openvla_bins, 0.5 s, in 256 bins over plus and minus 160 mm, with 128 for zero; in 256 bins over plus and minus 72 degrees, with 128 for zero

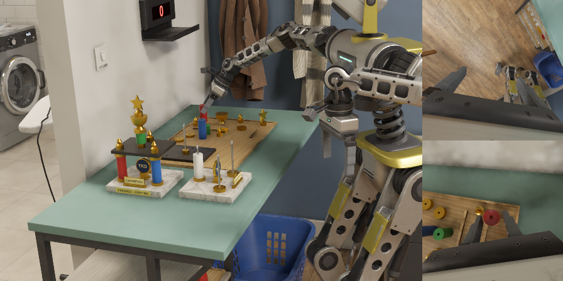R -29 -129 2525, -53 80 28, -1 -34 94, 44. L 302 49 1490, 5 94 34, -26 -31 91, 110. Base. Camera 793, -5 -94 -34

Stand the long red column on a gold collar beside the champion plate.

128 128 128 129 128 128 10 128 128 128 128 128 128 255 128 128 128
